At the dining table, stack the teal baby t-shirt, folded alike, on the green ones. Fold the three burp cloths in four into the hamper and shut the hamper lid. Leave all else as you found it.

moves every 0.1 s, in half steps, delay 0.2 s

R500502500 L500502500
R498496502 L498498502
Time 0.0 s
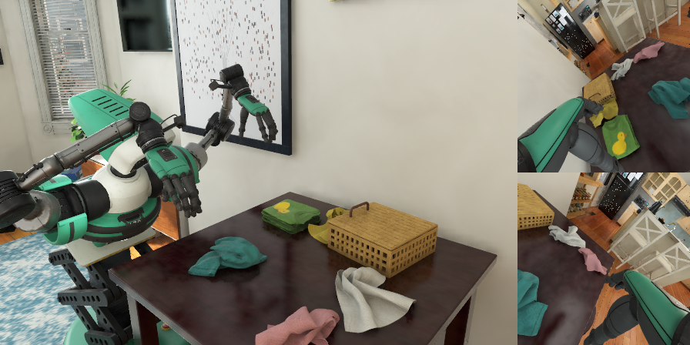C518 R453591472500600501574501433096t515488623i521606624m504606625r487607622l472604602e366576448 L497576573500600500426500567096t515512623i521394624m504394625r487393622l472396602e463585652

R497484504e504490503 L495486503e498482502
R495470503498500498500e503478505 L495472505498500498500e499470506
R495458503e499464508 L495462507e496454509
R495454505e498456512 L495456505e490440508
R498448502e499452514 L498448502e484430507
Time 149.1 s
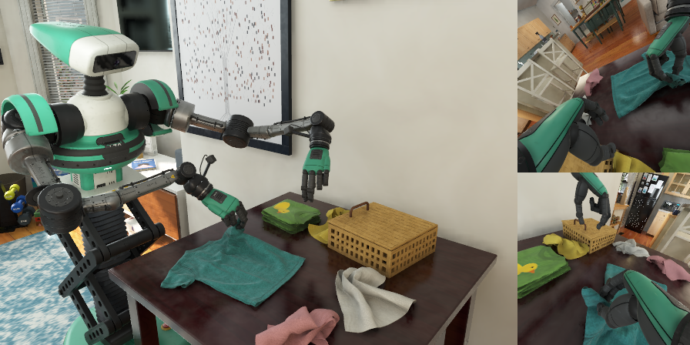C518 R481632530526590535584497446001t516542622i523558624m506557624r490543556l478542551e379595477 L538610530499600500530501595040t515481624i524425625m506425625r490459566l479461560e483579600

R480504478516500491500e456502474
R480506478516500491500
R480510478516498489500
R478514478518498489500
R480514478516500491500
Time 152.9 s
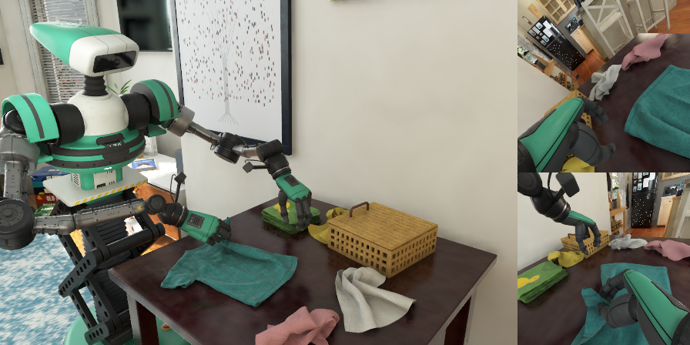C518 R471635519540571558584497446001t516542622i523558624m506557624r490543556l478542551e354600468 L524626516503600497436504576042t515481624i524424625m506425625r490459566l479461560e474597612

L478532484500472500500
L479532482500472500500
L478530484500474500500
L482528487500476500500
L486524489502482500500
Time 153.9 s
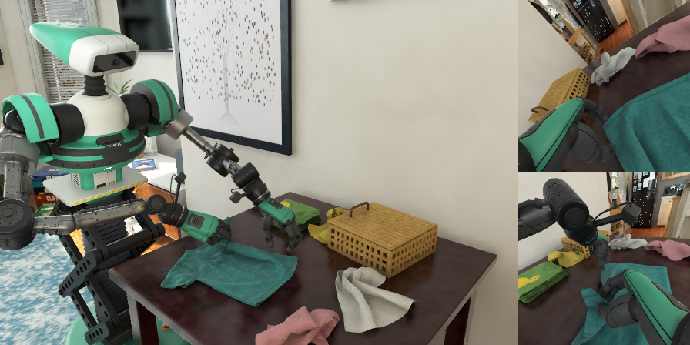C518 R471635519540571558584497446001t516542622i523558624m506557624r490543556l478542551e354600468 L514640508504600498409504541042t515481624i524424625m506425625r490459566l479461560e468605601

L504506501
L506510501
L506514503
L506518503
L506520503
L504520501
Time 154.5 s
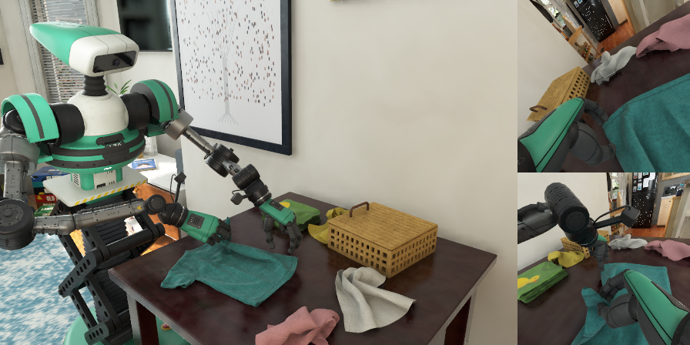C518 R471635519540571558584497446001t516542622i523558624m506557624r490543556l478542551e354600468 L515641508504600498409504541042t515481624i524424625m506425625r490459566l479461560e468605601

L502522500
L502522500
L500518500
L500512500
hold
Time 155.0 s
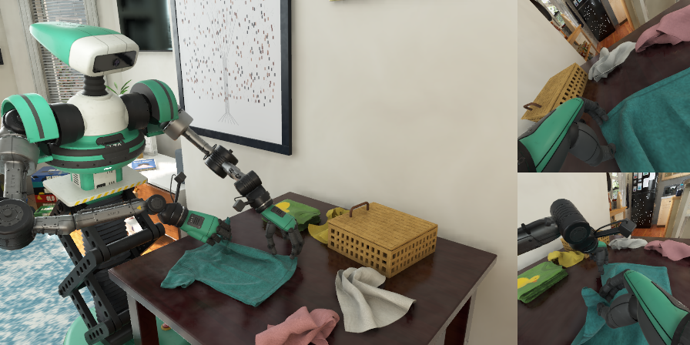C518 R471635519540571558584497446001t516542622i523558624m506557624r490543556l478542551e354600468 L516646508504600498409504541042t515481624i524424625m506425625r490459566l479461560e467607601

hold
hold
L500504500
L500508500
L500510500
L500510500
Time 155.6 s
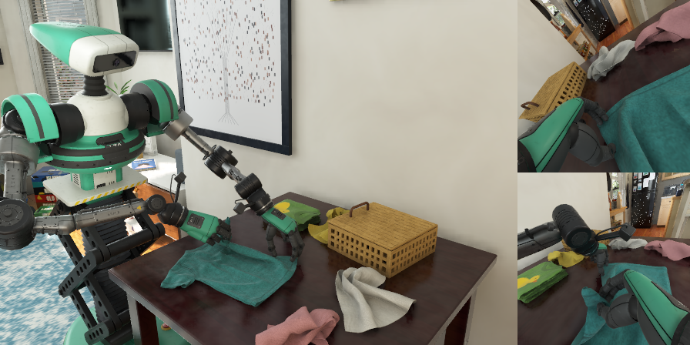C518 R471635519540571558584497446001t516542622i523558624m506557624r490543556l478542551e354600468 L516648508504600498409504541042t515481624i524424625m506425625r490459566l479461560e466607601

L500512500
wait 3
L500510502t501498500i500501500m500501500
Lt501491499i500504499m500505499r500500498l500500498
Lt502485498i499508499m500508498r500500497l501500497
Lt502483497i499508499m500508498
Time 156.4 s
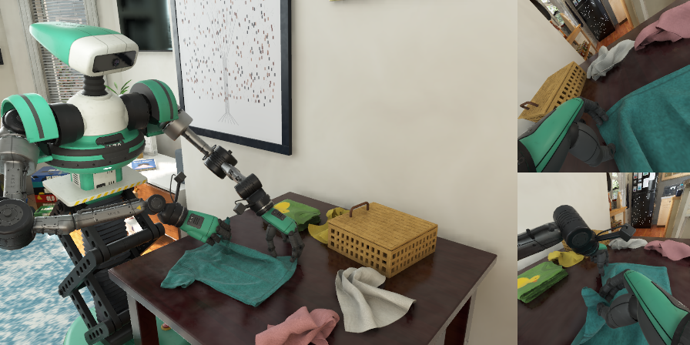C518 R471635519540571558584497446001t516542622i523558624m506557624r490543556l478542551e354600468 L516648508503600498409504541041t514481624i524425625m506425625r490459566l479461560e466607601

L500510500t501486497i500507499m500507498r500500497l501499497
Li500506499m500505499r500500497
L500510500t500499500i500503500m500502500l500500498
Lt500503502i500501501m500500502r500500497l500500498
Lt499505502i500499501l500500498
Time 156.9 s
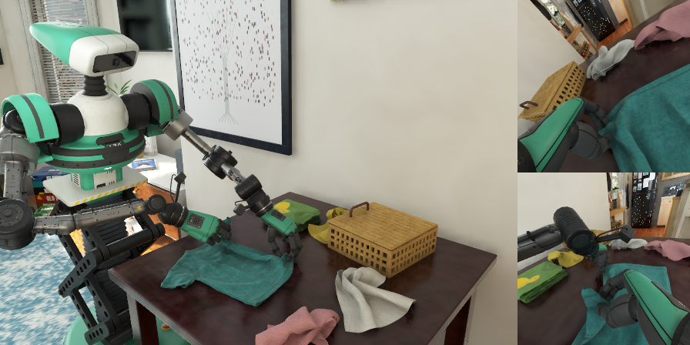C518 R471635519540571558584497446001t516542622i523558624m506558624r490543556l478542551e354600468 L516649508504600498409504541012t516463621i523435624m506436623r491459561l479460555e466607601

L500512502l500499498
L500512502t499505502l500499500
Lt499507502i501498501m500497501r500500502l500500502
Lt499509502i501496501m500496501r500500504l500501503
Lt499509502m500496501l501502504
Lt499510502i500496501m500496501
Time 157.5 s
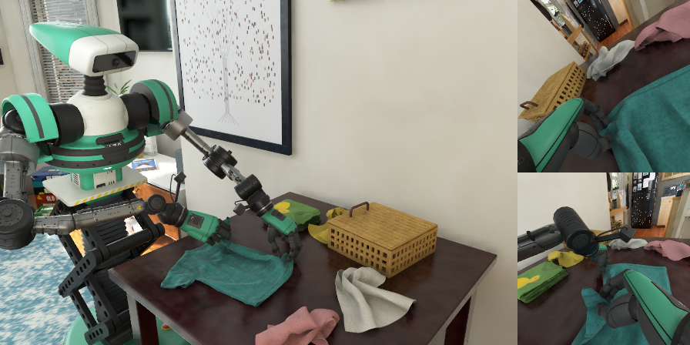C518 R471635519540571558584497446001t516542622i523558624m506558624r490543556l478542551e354600468 L516649508504600498409505541015t516466623i523435625m506435624r491460560l479460554e466607601

L500512502t499510502r499500502l500501502
Lt500503501i500500501m500500501r499500503l500500502
Lt500496500i500503499m500503499r500500501l500499501
Lt501491498i500506498m500506498r500499498l500499498
L500512502t501489497i499507498m500506498r500500497l501500497
Lt501488497i499506499m500506499r500500497l501500497
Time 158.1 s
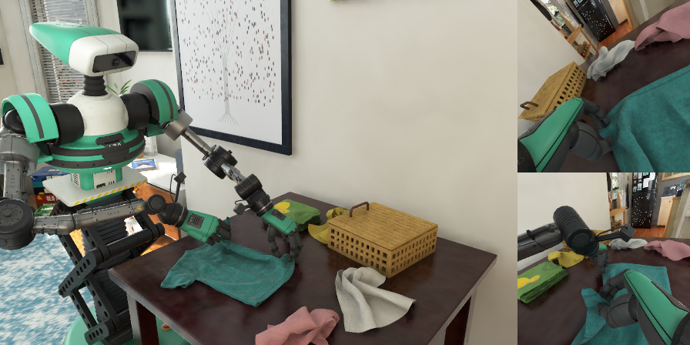C518 R471635519540571558584497446001t516542622i523558624m506558624r490543556l478542551e354600468 L516648508504600498409504541023t515470623i523432626m506432625r490460565l479462559e466607601

Lm500504499r500500497l501499498
Lt500493498i500504499m500504499l500499498
L498510502t500494498i500504499m500504499r500500497l500500498
Lr500499497l500500498
L500512500t500494498i500504499l500499498
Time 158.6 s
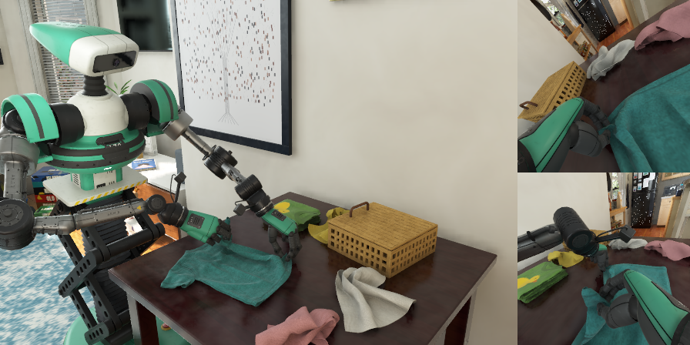C518 R471635519540571558584497446001t516542622i523558624m506558624r490543556l478542551e354600468 L516649508504600498409504541002t516458621i523440624m506441623r490459560l479460555e466607601

Lr500499498l500499498
Lt500496499i500502500
Lt500494498i499503500m499503499r499499499l500499499
Lt500493498i499504500m499504499
L498512502r500499499
Lt501492497i500504499m500504499r500499499
Lt501491497i500505499m500505499
hold
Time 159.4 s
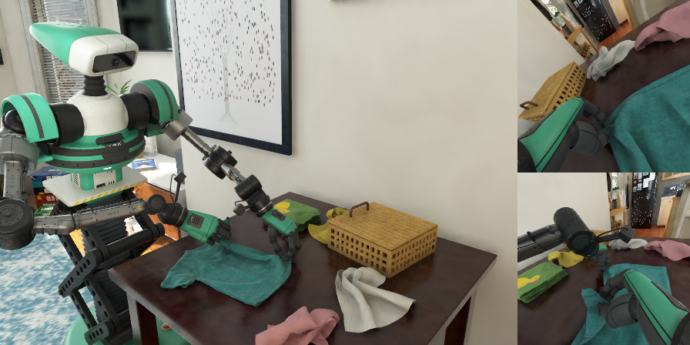C518 R471635519540571558584497446001t516542622i523558624m506558624r490543556l478542551e354600468 L516649508504600497409505541001t516458622i523442624m506442623r490457556l478458551e466607601

Lm500505498
Lt500490496i499506498m500505498
L498512502
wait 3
R504502503498500500500 L500508500502502502500
R507500507 L502506498502504502500
R510498512498500502500 L502500498502506500500
R514498515495500503500 L505496497502508500500m500505498
R515498517493500503500 L507490495502508502500
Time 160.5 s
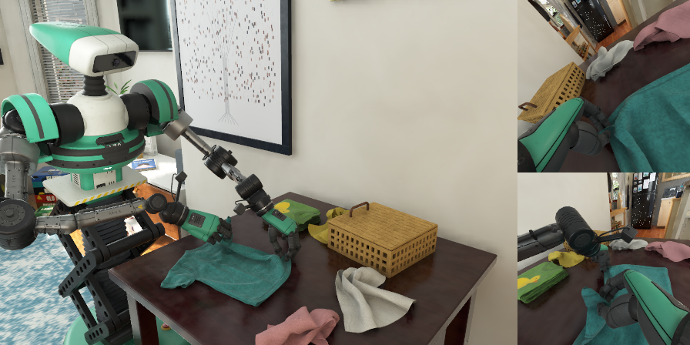C518 R472635520540571558584497446001t516542622i523558624m506558624r490543556l478542551e355601468 L516649508503600498409504542000t516458622i523443624m506443624r490457556l478458551e466607601

R517498517493500503500 L507488493500508502500
R517500517493500503500 L507488493500510500500
R515500519493500503500e530492505 L509490494500510500500
R515502519493500503500 L508490491500510500500
R517502517493500503500 L506492489500512500500
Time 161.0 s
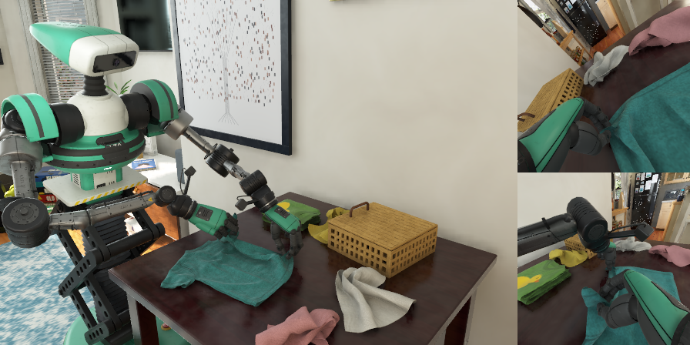C518 R476634525537576554584496447001t516542622i523558624m506558624r490543556l478542551e361601471 L518645506502600499413503550000t516458622i523443624m506443624r490457556l478458551e468605600

R517504519495500505500 L507492485500512500500
R515504519495500505500 L505492483500512500500
R515504517493500503500 L505494485500512500500
R513504517494500501500 L503496484500510500500
R510506512 L502498486500508500500
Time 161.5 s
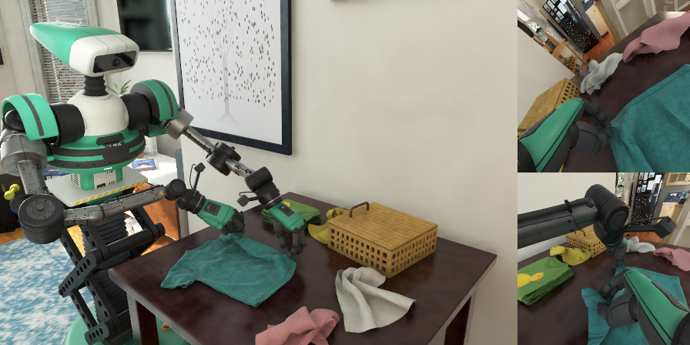C518 R481635530534580550585496447001t516542622i523558624m506558624r490543556l478542551e369600474 L520643503502600499419502559000t516458622i523443624m506443624r490457556l478458551e469603598

R506506509498500502500 L502500490500506500500
R503504505 L501500494m500505498
R502502502
hold
Lt501489496
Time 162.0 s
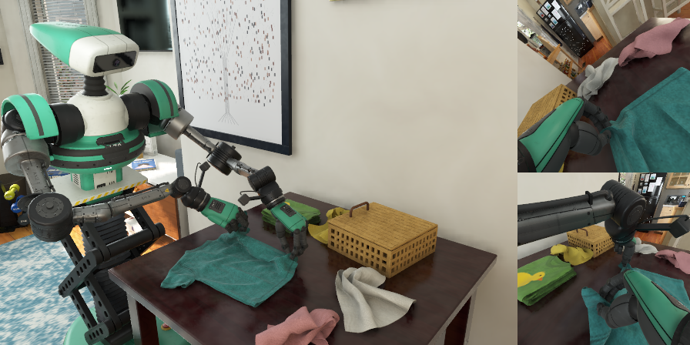C518 R483635532534582547585496447001t516542622i523558624m506558624r490543556l478542551e373600477 L520642500502600499423502564000t516458622i523443624m506444624r490457556l478458551e470602596

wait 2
R498502500502500500500 L500500500502500498500
R498500500504500499500 L500498500505502495500i499506498
R498498500507500497500 L498498498507502493500
R498498498507500495500 L498498498508502491500
R497498495507500495500 L499496496510502490500
R497498495509500496500 L499496496512502490500
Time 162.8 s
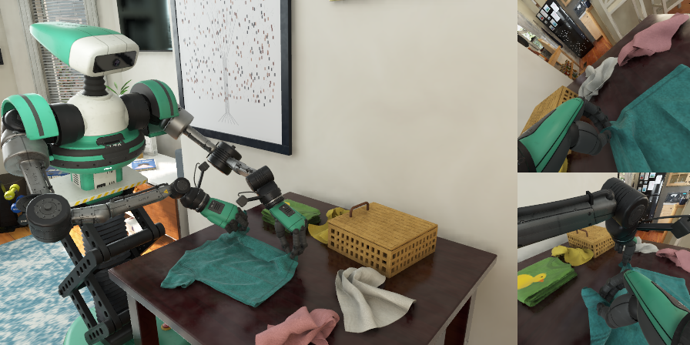C518 R483635532534580549585497447001t516542622i523558624m506558624r490543556l478542551e372601476 L521641500505600502423502564000t516458622i523443625m507443624r490457556l478458551e470601595

R495498495509500494500 L499498496512502490500
R495500495509500494500 L496498497512500488500
R493502495509500496500 L497498495512502488500
R493502495509500496500 L499498496510502488500
R493502495509500494500 L497502495512502488500
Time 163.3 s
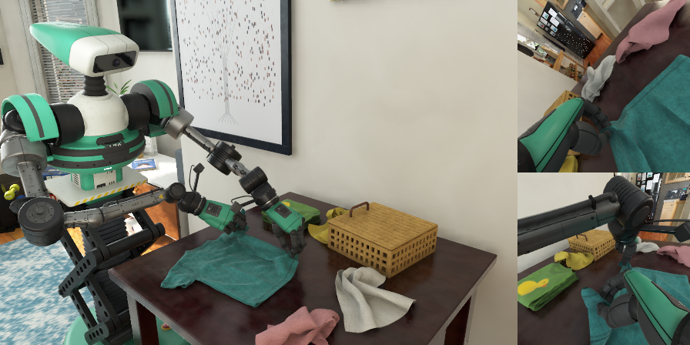C518 R482634531539573556584496447001t516542622i523558624m506558624r490543556l478542551e368602475 L520640500516598514425503566000t516458622i523443625m507443624r490457556l478458551e470600591

R493502493509500494500 L497502495512502490500
R492504490509500496500e483498491 L497502495510502490500
R491506492509500496500e483498491 L497502495510502490500
R490506490509502494500e479502492 L493502495512502490500
R486508487509502494500e475506493 L491504492512502490500
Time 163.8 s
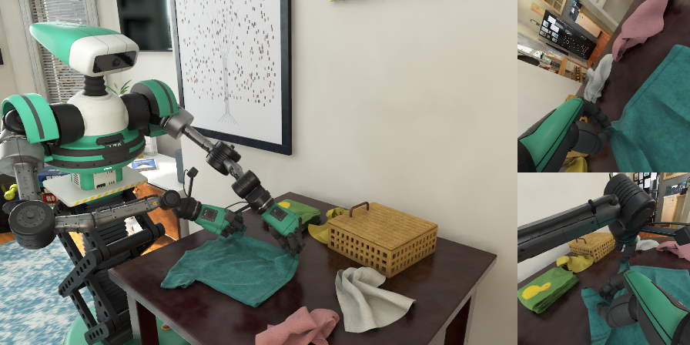C518 R480634529542566562584497446001t516542622i523558624m506558624r490543556l478542551e363604474 L520639499526594523426504568000t516458622i523443625m507443624r490457556l478458551e470599588

R484508485509502496500 L492504488510502490500
R485510483509502496500 L490504488510502490500
R485510483507502493500 L488504488510504490500
R482512485507502495500 L488506488510504490500
R484512485509500496500 L490506488510502490500
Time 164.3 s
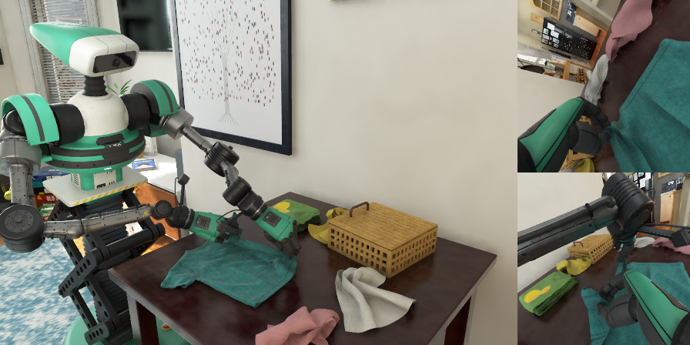C518 R476635525547559566583497444001t516542622i523558624m506558624r490543556l478542551e356605473 L518640497536588532428503569000t516458622i523443625m507443624r490457556l478458551e469599583

R486512485509500496500 L490506488510502490500
R486512485505502495500 L490506488508502491500
R486512487505502497500 L492506490505502493500
R488512490504502499500 L490508490505502495500
R488514488502502498500 L491508492
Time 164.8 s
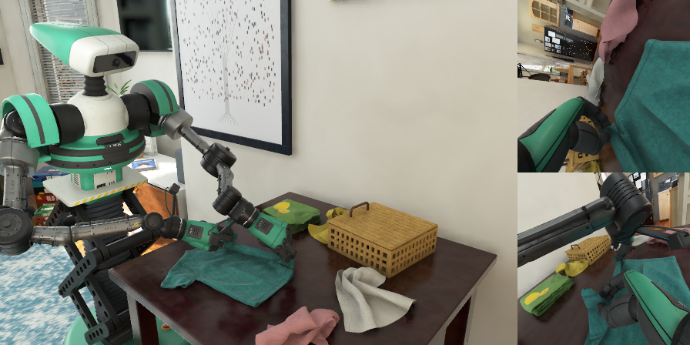C518 R473638521550552569582496443001t516542622i523558624m506558624r490543556l478542551e349607473 L516640494544581539430504571000t516458622i523443625m507443624r490457556l478458551e466598577

R488516488502502498500 L492510490503502496500
R490516488502502498500 L490512490505502495500
R490516490502502498500 L490512490505502495500
R488518490502502498500 L492512490503502496500
R490516490502502498500 L492514490503500496500
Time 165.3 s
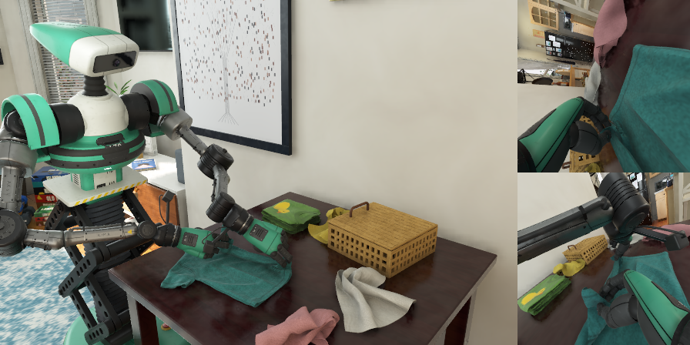C518 R470641518552550569581497442001t516542622i523558624m506558624r490543556l478542551e345608473 L513642491548577541431504573000t516458622i523443625m507443624r490457556l478458551e464598574

R492516490502500498500 L492512490503500496500
R493512493502500498500 L493510493503502496500
R495510495 L497508495
hold
L500504500
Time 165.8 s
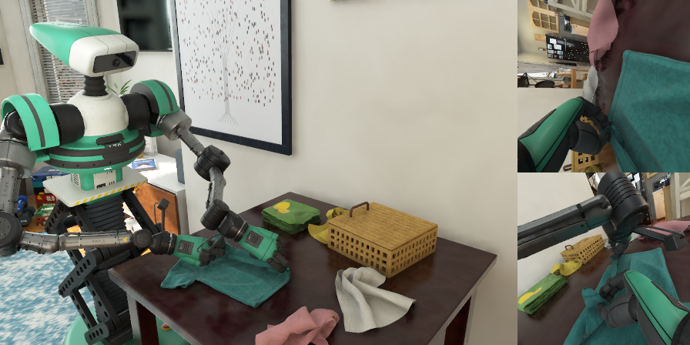C518 R467644515553547570580497441001t516542622i523558624m506558624r490543556l478542551e342609474 L511645489551575543432504574000t516458622i523443625m507443624r490457556l478458551e462599570

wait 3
R498504500t501508497i500496499m500495498l500500501 L503506496t500491497i499505499m499504498
R496504499t500497500i500503500m500503499r500499502l500500502 L503508494t500502500i500497500m500496500r500502502l501501502
R494504497t499482502i501513501m500513501r500498506l501498507 L503506492t499517502i501486501m500485501r500502507l500501503
R494504497t499475503i500518501m500517501r500498509l501498504 L503506492t499524502i501481501m500481501l501502507
R496504497m500515501l501498506 L503506492t500524501m500485501r500501504l500501504
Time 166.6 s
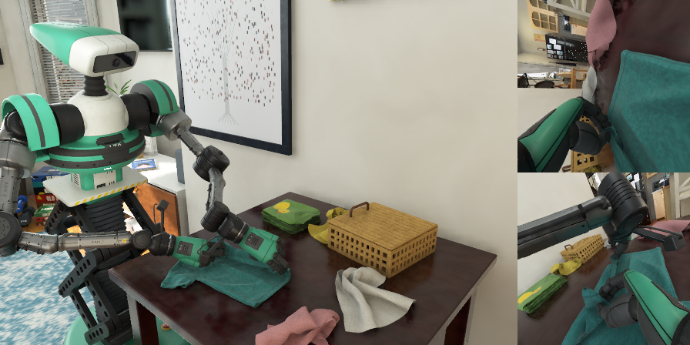C518 R467645515554547570580497441002t516542622i523559624m506560624r490542557l478542551e341609474 L511646488551575543432504574001t516459623i523443625m506443624r490458556l478459551e461599569

R496504497i500507500m500507500r500500504l500499503 L503504494t500518500r500500502
R494502497t500496500 L503502494t501511499r500500502l500500502
R494502497l500500501 L503502494r500500502
R494502497 L503502494r500500502
R494502497 L503502494t501500500r500500502l501500501
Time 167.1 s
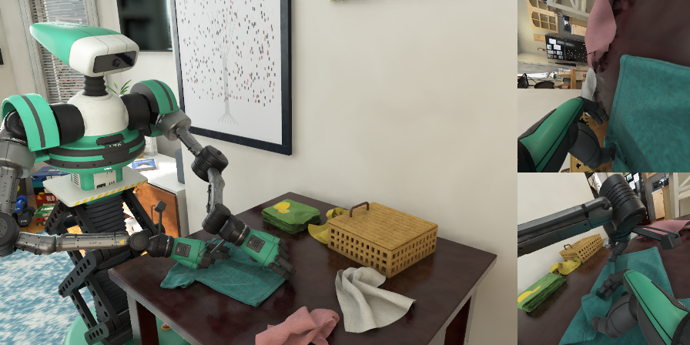C518 R466645514553547570580497441045t515517625i524577625m506577625r490540566l479539559e340609473 L512646487551575543432504574049t514488624i524424626m506423625r490459563l478460557e460598567

R492500497 L503502494t501499501
R493500495 L503502494t501497501
R493502495 L503502494t501496501
R492502497 L503502494t501495501
R492500497 L503502494t501496500
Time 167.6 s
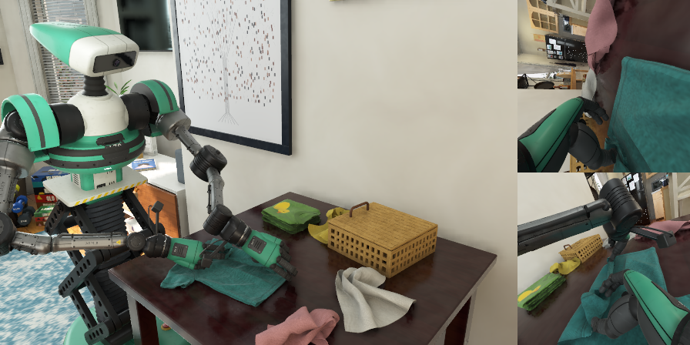C518 R464645513553547570580497441045t515517625i524577625m506577625r490540566l479539559e338608473 L513646485551575543432504574051t515489624i524424626m506423625r490459566l479461559e459597565

R495498495 L503502494t501496500
R496500497
Lt500497500
hold
hold
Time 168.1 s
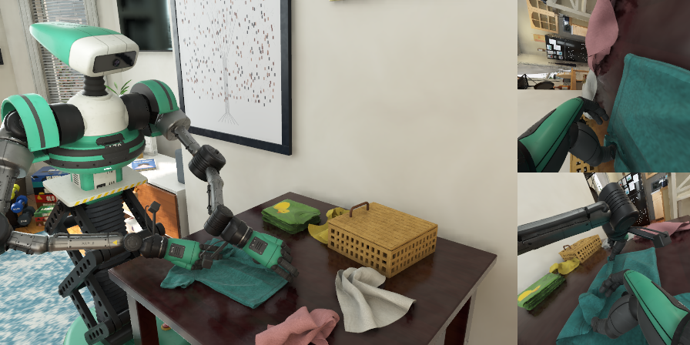C518 R462645512553547570580497441045t515517625i524577625m506577625r490540566l479539559e337607472 L514646484551575543432504574045t515484625i524424626m506423625r490459566l479461559e458596564

hold
R497494495498500502500 L500492498500500502500
R492484490495500503500 L498480498497500504500
R486476485493502505500 L496468497493500507500e520488512
R482470485488500508500 L496464497492500511500t500501500
R483466481486500510500 L498462498492504513500
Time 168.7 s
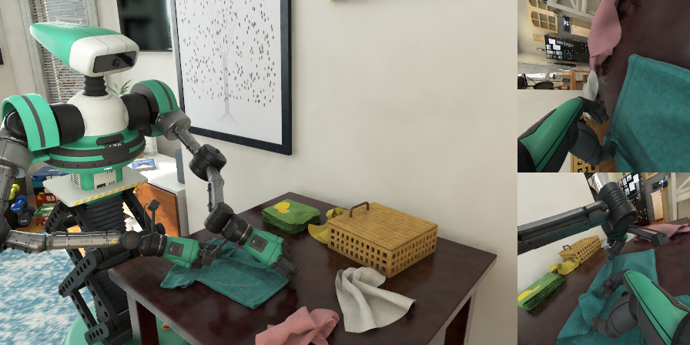C518 R462643511553549569580497441045t515517625i524577625m506577625r490540566l479539559e336606470 L514645484550575543432503574044t515482625i524424626m506423625r490459566l479461559e459596564

R482468476484498511500e495448462 L500464500490506512500
R482468476479496513500e499442461 L503468505489510514500
R482468474477496514500e500444465 L504470509491514517500
R482470474477496514500e501448470 L506472513491514517500
R483470472477496514500 L505472517491514515500
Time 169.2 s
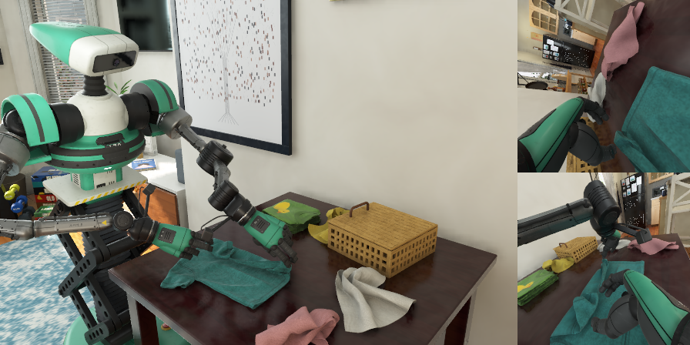C518 R457635505548561562581496441045t515517625i524577625m506577625r490540566l479539559e334595463 L513635483543584534435503576044t515483625i524424626m506423625r490459566l479461559e465594570

R485470471479496515500 L509472520491516515500
R485472471479496515500 L510472522491516517500
R487474471477496514500 L512476526491514517500
R489474470477496514500 L513478531491514517500
R490476468477496514500 L514480535491514517500
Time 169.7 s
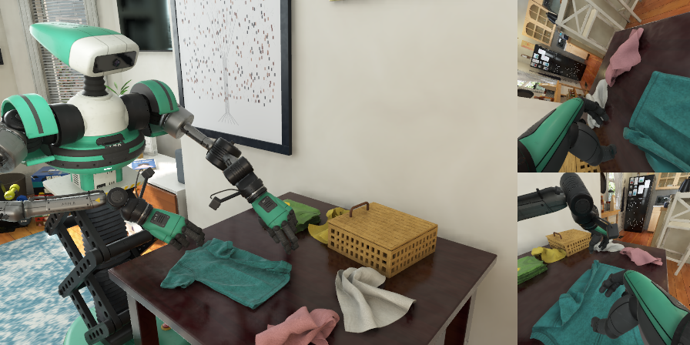C518 R451626496536580548584495446045t515517625i524577625m506577625r490540566l479539559e334583456 L515626487533592520447501585044t515483625i524424626m506423625r490459566l479461559e471594581

R490478468477496514500 L516482537491514515500
R490480466477496516500 L517486540491516515500
R492482464477496514500 L519490544491516517500
R494484466479496513500 L521492544493514515500
R493488470482496511500 L519496540494512513500
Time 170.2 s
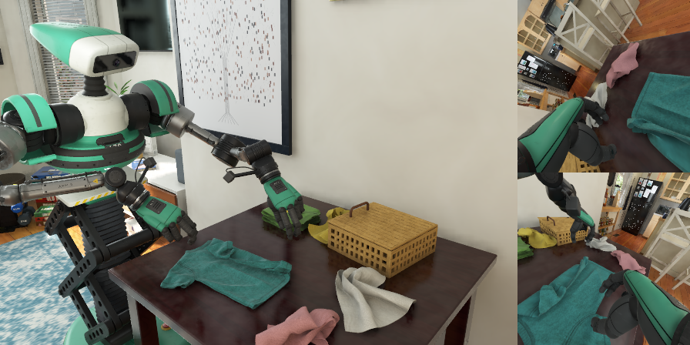C518 R448620487522593530587495450045t515517625i524577625m506577625r490540566l479539559e335575454 L518621496521597508460501592044t515483625i524424626m506423625r490459566l479461559e475594594

R494492475486496510500e509478496 L516498533494508511500
R495496481488498508500e507480497 L513502527497506508500
L507502516499504504500
hold
hold
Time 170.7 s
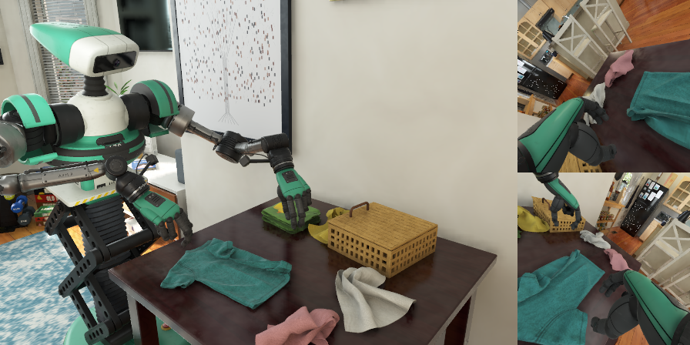C518 R446617478512598515589496454045t515517625i524577625m506577625r490540566l479539559e337570453 L522619506510599500469503595044t515483625i524424626m506423625r490459566l479461559e477593603

hold
hold
hold
L496502491500506502500
L491504480500512502500
R500502498 L487510469500518502500
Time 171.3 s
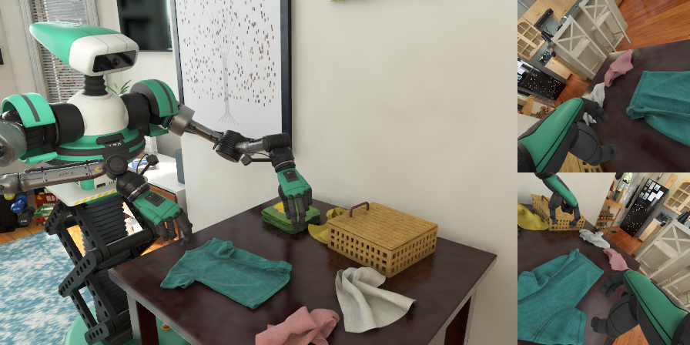C518 R446617478512598514589496454045t515517625i524577625m506577625r490540566l479539559e337570453 L523619507510600500470503595044t515483625i524424626m506423625r490459566l479461559e477593603

L484520463499522504500
L483526460499526504500
L484530463499526504500
L486536465499526504500
L488540467499526504500
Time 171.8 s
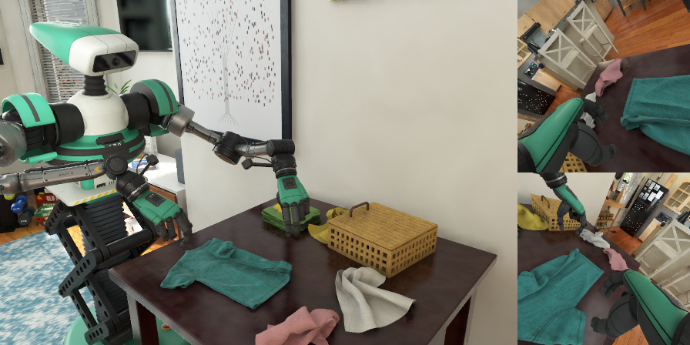C518 R446617478512598514589496454045t515517625i524577625m506577625r490540566l479539559e337570453 L519623498507600499487502599044t515483625i524424626m506423625r490459566l479461559e476592595

L487548469501526504500
L489554470503524505500
L492550478503520505500
L497536485502514502500
L499520494
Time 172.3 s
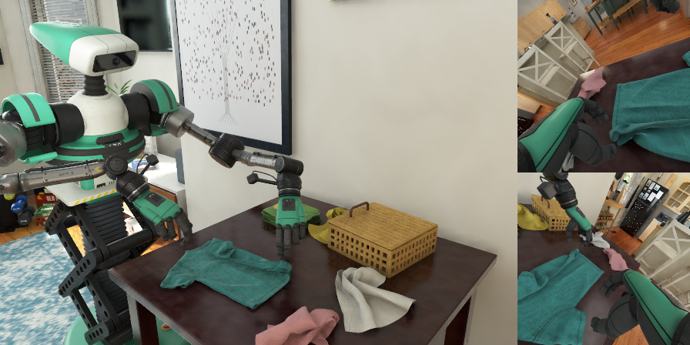C518 R446617478512598514589496454045t515517625i524577625m506577625r490540566l479539559e337570453 L515634489502600499511501599044t515483625i524424626m506423625r490459566l479461559e473591582

L498508498500502500500
hold
hold
L502504500
L502510502
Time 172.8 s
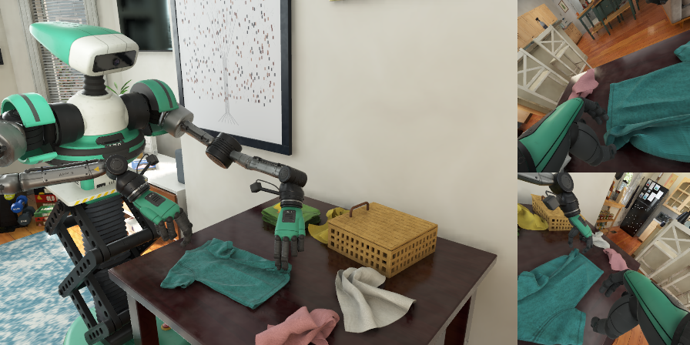C518 R446617478512598514589496454045t515517625i524577625m506577625r490540566l479539559e337570453 L515639487500600500518500598044t515483625i524424626m506423625r490459566l479461559e471589576

L500514502
L500518502
L500520500
L500520500
L500516500
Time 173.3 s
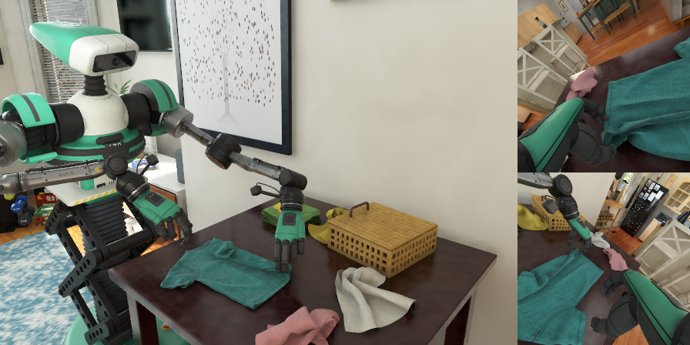C518 R446617478512598514589496454045t515517625i524577625m506577625r490540566l479539559e337570453 L515642488500600500518500598044t515483625i524424626m506423625r490459566l479461559e471590576

L500512500
hold
hold
L502502500
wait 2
Lt500497500i500504500m500503500
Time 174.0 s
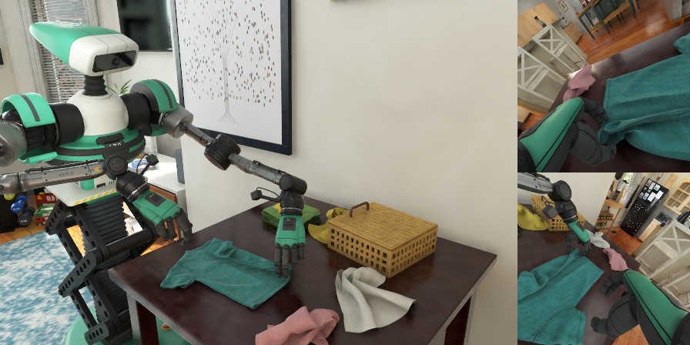C518 R446617478512598514589496454045t515517625i524577625m506577625r490540566l479539559e337570453 L515645488500600500518500598044t515483625i524424626m506423625r490459566l479461559e470590575

Lt500495500i500506500m500505500
Lt500495500i500507500m500505500
Lt500495500i500507500m500505500
Lt500495500i500507500m500505500
Lt500495500i500507500m500505500
Lt500495500i500507500m500505500
